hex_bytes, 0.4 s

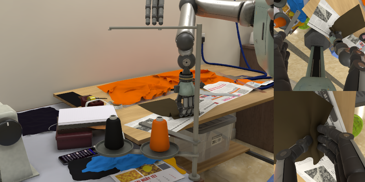R 202 507 1384, -1 100 0, 50 1 -87, 9, tips 0 -24 145, 23 5 147, 0 4 147, -23 1 147. L 71 92 1271, 0 100 0, 15 0 99, 126, tips 0 76 145, 23 -74 147, 0 -74 147, -23 -74 147. Camera 526, 0 28 96, 100 2 0

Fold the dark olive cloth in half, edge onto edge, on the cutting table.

800800800800800800FFF80094B76A80077D7A680074A7A48007567A6806803803800800800000800800800800800800800800800800800800
